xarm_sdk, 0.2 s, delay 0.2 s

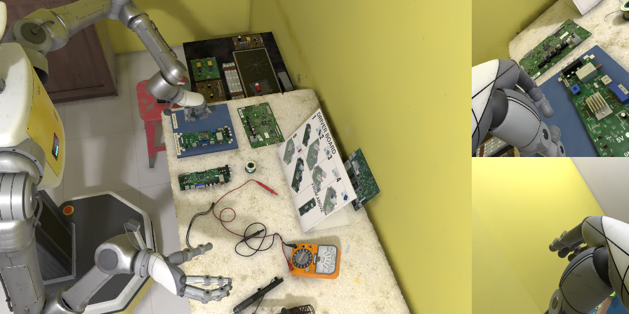R 482 -441 393, 98 9 -18, 15 -92 36, 104, tips 9 -10 133, 25 112 135, 7 113 135, -11 113 131. L 540 234 61, 3 2 -100, -100 -2 -3, 4, tips 17 -36 122, 18 -67 123, 7 -47 80, -11 -43 71. Base. Camera 437 -728 1279, 14 53 -84, 97 -22 3
right.set_servo_cartesian([482.0, -441.4, 393.0, 116.8, -66.0, 70.5])
right.set_gripper_position(850)
right.move_thumb(8.8, -10.0, 133.1)
right.move_index(24.9, 112.2, 134.9)
right.move_middle(6.5, 112.7, 135.3)
right.move_ring(-11.4, 113.1, 131.3)
left.set_servo_cartesian([540.5, 234.2, 61.4, -178.4, 1.3, -89.0])
left.set_gripper_position(35)
left.move_thumb(17.3, -36.1, 122.1)
left.move_index(18.5, -66.5, 123.2)
left.move_middle(7.0, -46.7, 79.7)
left.move_ring(-10.7, -43.5, 71.4)
base.move(0.0, 0.0, 0.0)

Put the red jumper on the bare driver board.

right.set_servo_cartesian([482.4, -441.6, 392.8, 116.7, -66.0, 70.6])
left.set_servo_cartesian([485.7, 270.3, 65.7, -175.8, 15.6, -89.1])
left.set_gripper_position(43)
left.move_thumb(17.3, -35.8, 122.9)
left.move_index(18.7, -66.4, 124.0)
left.move_middle(7.0, -46.8, 80.3)
left.move_ring(-10.7, -43.5, 71.8)
base.move(0.0, -0.1, 0.0)
